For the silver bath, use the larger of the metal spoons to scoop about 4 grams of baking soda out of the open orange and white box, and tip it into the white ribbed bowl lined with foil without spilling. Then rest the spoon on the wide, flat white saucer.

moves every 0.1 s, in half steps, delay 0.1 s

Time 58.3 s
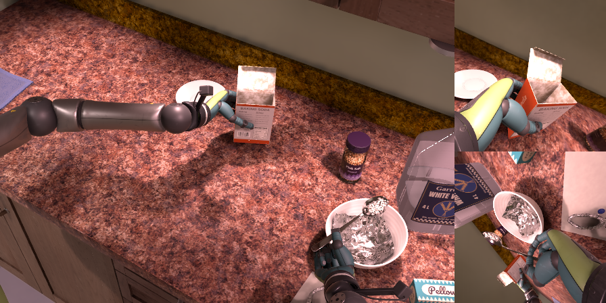C546 R559721405490481598523595521000t518538606i520552608m506545562r490543556l478542551e494722298 L518728503587550500496506400051t514493624i521428625m504428625r487428622l473427609e391710480

L500500500499498499500
L500498500
hold
hold
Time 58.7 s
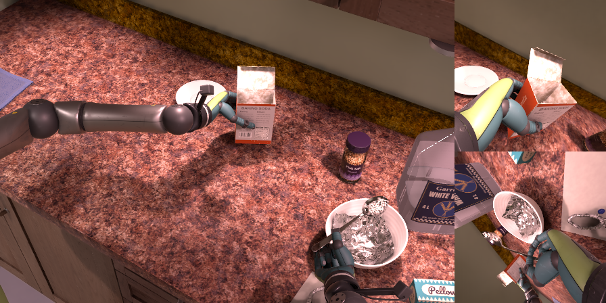C546 R559721405490481598523595520000t518538606i520552608m506545562r490543556l478542551e494722298 L518729503588548501500502400051t514493624i521428625m504428625r487428622l473427609e391711480

hold
Lt502475498l499501500
hold
hold
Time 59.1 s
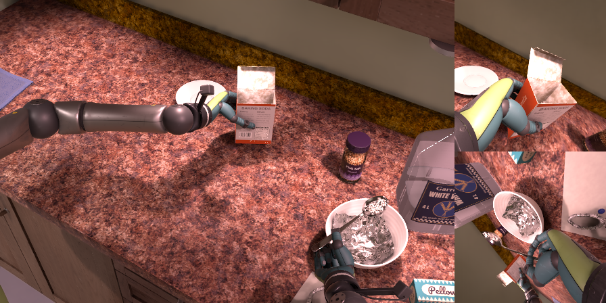C546 R559721405490481598523595521000t518538606i520552608m506545562r490543556l478542551e494722298 L518729503588548501500502400051t514493624i521428625m504428625r487428622l473427609e391711480

hold
hold
hold
hold
